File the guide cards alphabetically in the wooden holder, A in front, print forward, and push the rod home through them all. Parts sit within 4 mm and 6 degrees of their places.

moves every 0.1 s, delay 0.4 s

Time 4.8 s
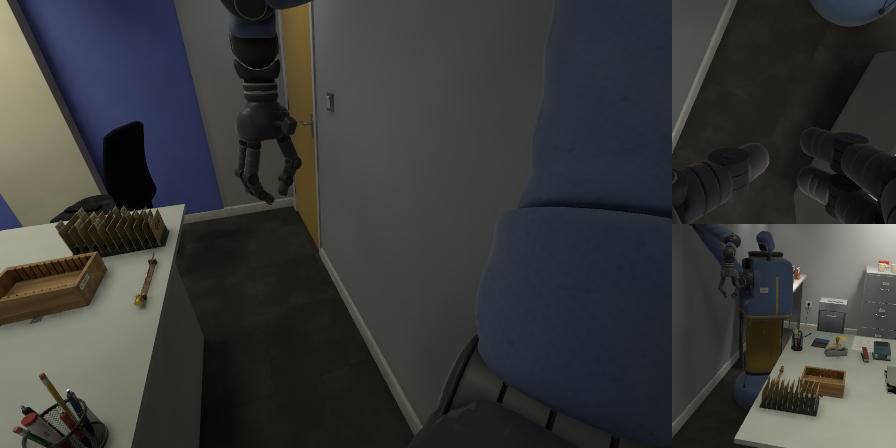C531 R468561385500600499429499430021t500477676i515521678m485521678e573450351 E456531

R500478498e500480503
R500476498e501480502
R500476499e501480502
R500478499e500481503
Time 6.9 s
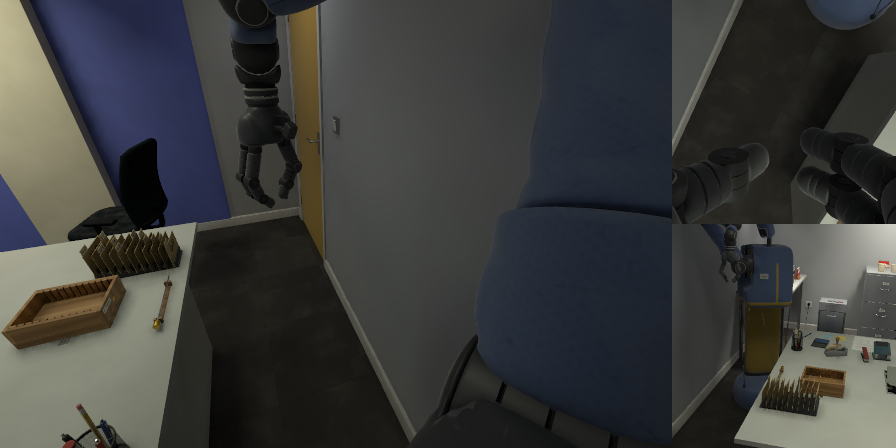C531 R468563385500600499429500430021t500477676i515521678m485521678e573450353 E456531

B519461556
B521457561
B522454566
B524452569
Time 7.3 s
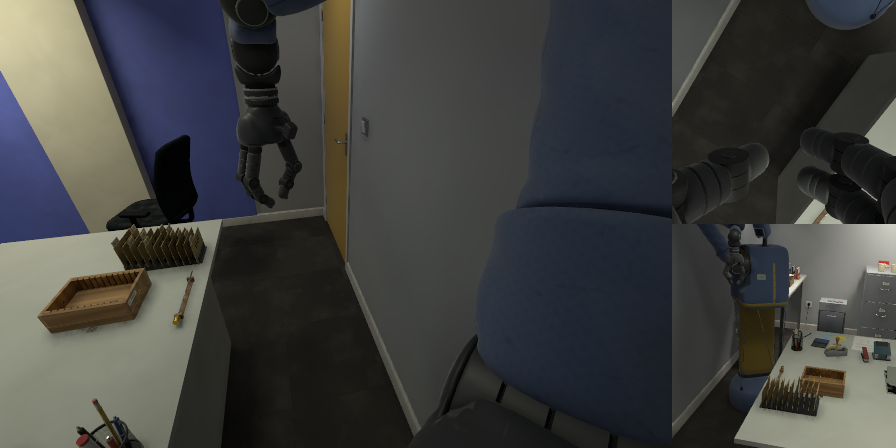C531 R468563385500600499429499430021t500477676i515521678m485521678e572449352 E456531

B525450572
B526448574
B526447576
B526447576
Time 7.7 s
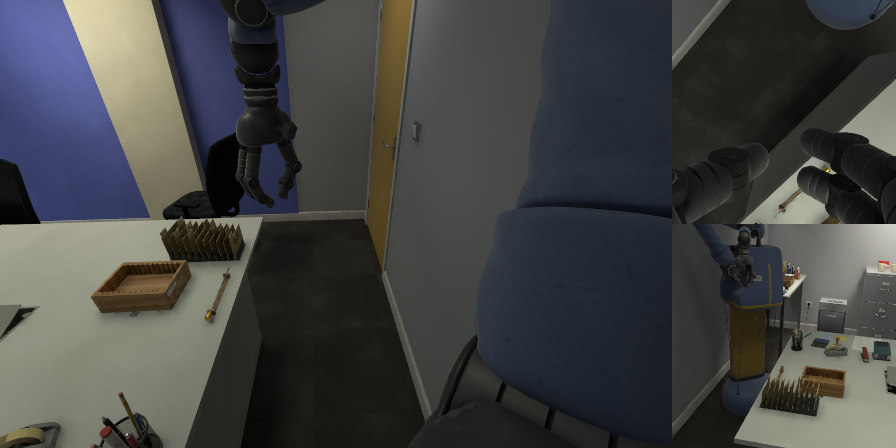C531 R468563385500600499429499430021t500477676i515521678m485521678e572449352 E456531

B526448576
B526448575
B526449573
B525451570
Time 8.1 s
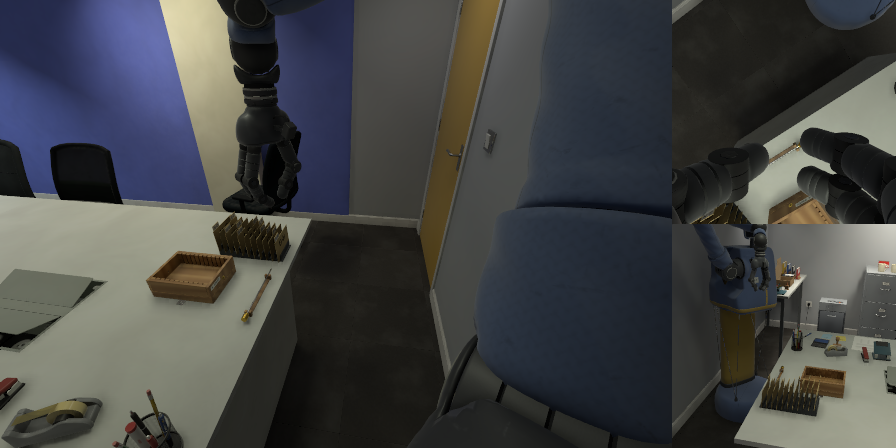C531 R468563385500600499429500430021t500477676i515521678m485521678e575449347 E456531

B523453567
B521456563
B519460558
B518464552
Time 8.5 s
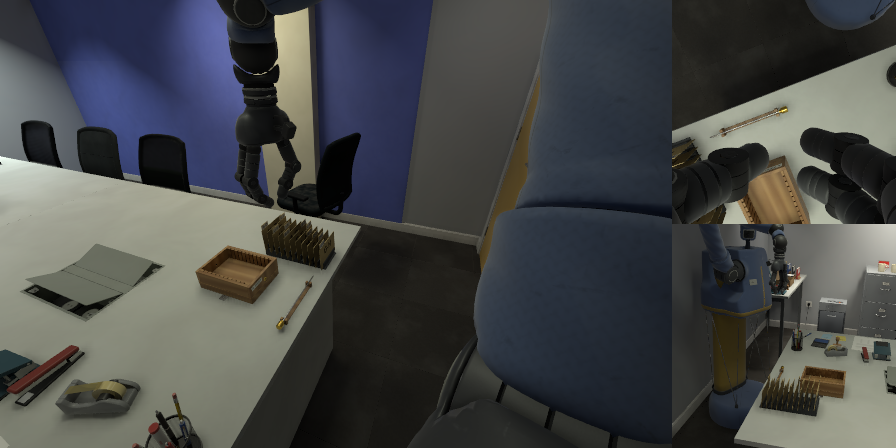C531 R468563385500600499429500430021t500477676i515521678m485521678e572449351 E456531

B515467546
B513472539
B511477533
B508482526
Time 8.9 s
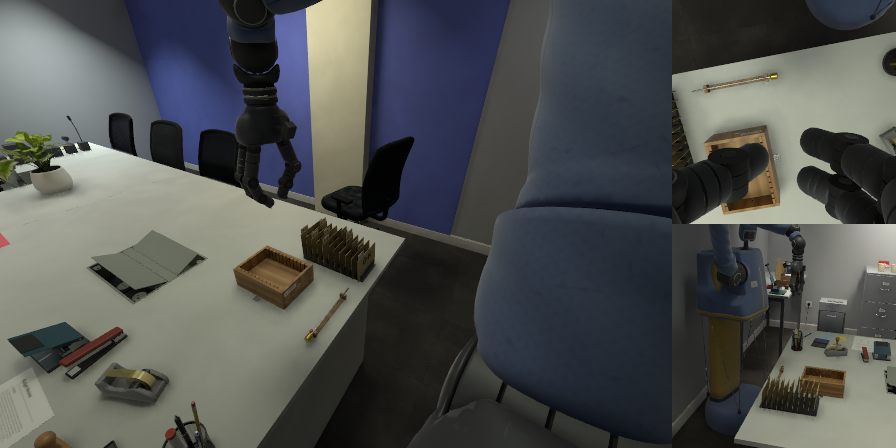C531 R468563384500600499429500430021t500477676i515521678m485521678e572449351 E456531

B505487518
B503493510
hold
hold
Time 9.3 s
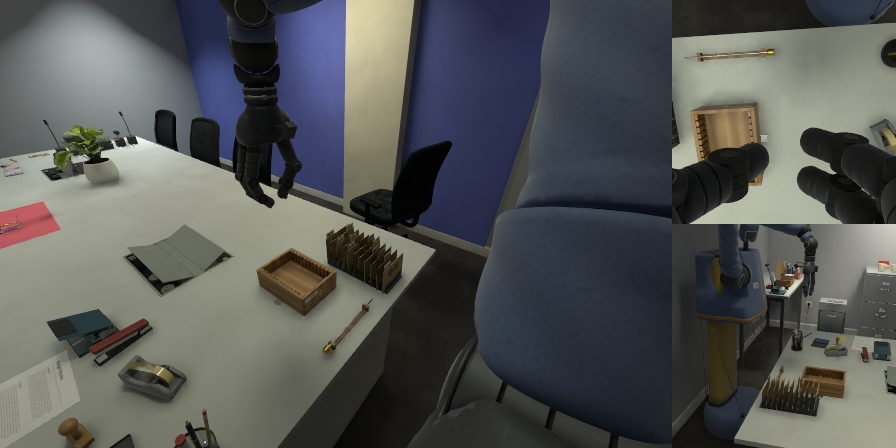C531 R468563384500600499429499430021t500477676i515521678m485521678e573449351 E456531

hold
hold
hold
R505505507500491500500e507514516
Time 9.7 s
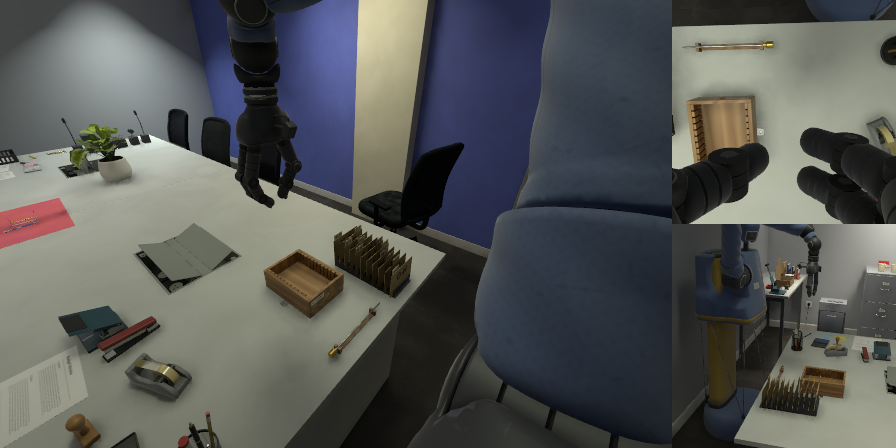C531 R468563384500600499429500430021t500477676i515521678m485521678e573449351 E456531

R511511515500482500500e514528529
R519518525500476500500e518533532
R523523531501474500500e516526522
R527526536501471500500e513518514
